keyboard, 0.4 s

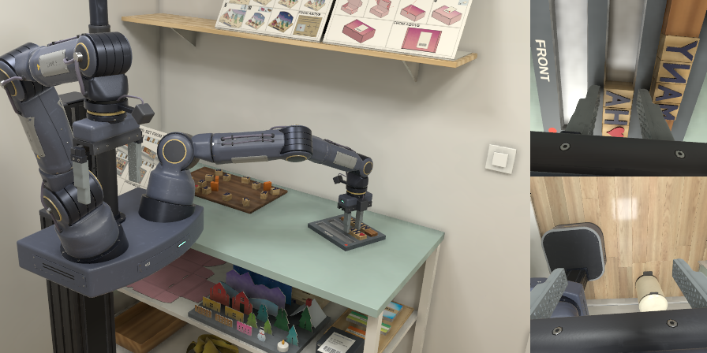R -248 391 943, 0 100 0, -51 0 -86, 110. L 332 858 1786, 0 100 0, 84 0 55, 38. Base. Camera 892, 2 36 93, 100 -5 0

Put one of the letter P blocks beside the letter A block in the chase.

L> a6 r32 w7
